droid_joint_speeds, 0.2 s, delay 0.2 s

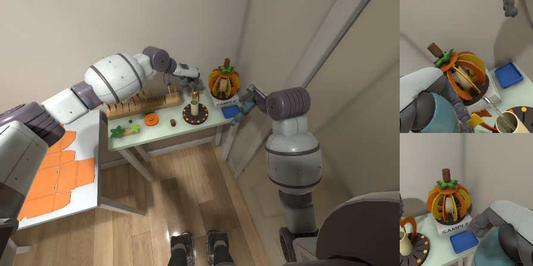R joints 10 13 1 133 15 -93 49, 537 -196 211, 12 46 -88, 88 -46 -12, 119, tips 21 -14 152, 30 130 154, 6 130 155. L joints 67 32 -70 84 76 -47 -27, 747 -1 144, 11 -6 -99, -38 92 -10, 0, tips 21 -50 152, 25 -68 154, 9 -56 78. Torso joints 553. Base. Camera 116 -4 757, 51 -3 -86, -6 -100 0

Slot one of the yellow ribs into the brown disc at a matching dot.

[0.00, 0.00, 0.00, 0.00, 0.00, 0.00, 0.00, 0.00, 0.000, 0.000, 0.000, 0.000, 0.000, 0.000, 0.000, 0.000, 0.000, -0.02, -0.01, 0.00, -0.02, 0.00, 0.02, -0.02, 1.00, 0.000, 0.000, 0.000, 0.000, 0.000, 0.000, 0.000, 0.000, 0.000, 0.000, 0.000, 0.000, 0.00]
